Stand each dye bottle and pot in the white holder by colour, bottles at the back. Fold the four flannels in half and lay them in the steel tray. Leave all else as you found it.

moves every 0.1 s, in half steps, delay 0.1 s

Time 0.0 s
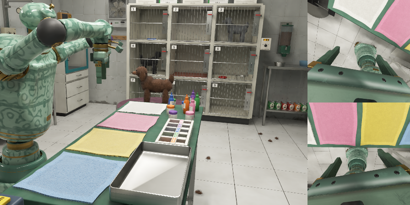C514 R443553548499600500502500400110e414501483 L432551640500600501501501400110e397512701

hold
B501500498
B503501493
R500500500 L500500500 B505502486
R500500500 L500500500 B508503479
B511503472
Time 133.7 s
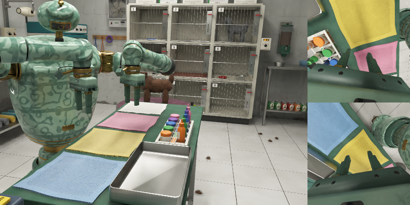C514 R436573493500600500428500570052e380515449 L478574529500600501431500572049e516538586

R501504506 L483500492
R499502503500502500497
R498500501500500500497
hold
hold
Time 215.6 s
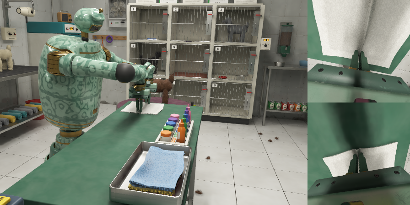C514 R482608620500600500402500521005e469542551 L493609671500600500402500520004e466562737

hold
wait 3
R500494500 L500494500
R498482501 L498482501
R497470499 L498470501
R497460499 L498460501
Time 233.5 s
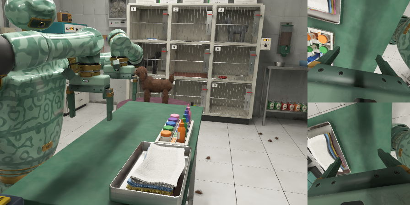C514 R453564444500600499403500523110e420513381 L468564508500600500403501523110e477528577

hold
hold
hold
hold
hold
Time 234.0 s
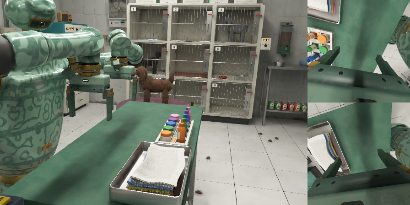C514 R453564445500600500403500523110e420513381 L468564508500600500403500523110e477528577

hold
hold
hold
hold
hold
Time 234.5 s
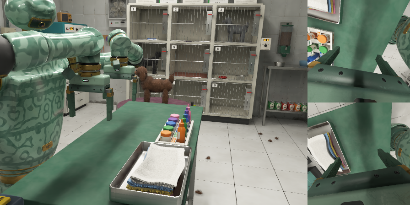C514 R453564445500600500403500523110e420513381 L468564508500600500403500523110e477528577

done
